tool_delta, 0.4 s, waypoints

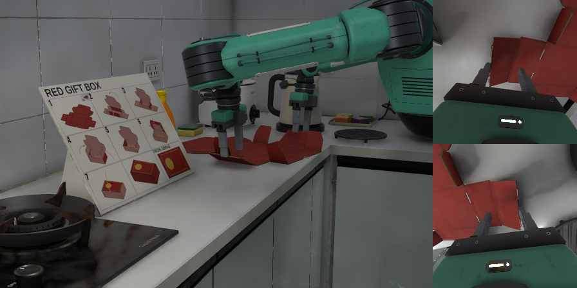R 283 351 1997, -8 99 -10, 59 12 80, 63. L 43 353 1674, 7 99 9, 59 -11 80, 63. Base. Camera 400, 0 20 98, 100 0 0

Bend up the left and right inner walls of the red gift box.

R497468474530500500497 L498535474470500500497 B500500500
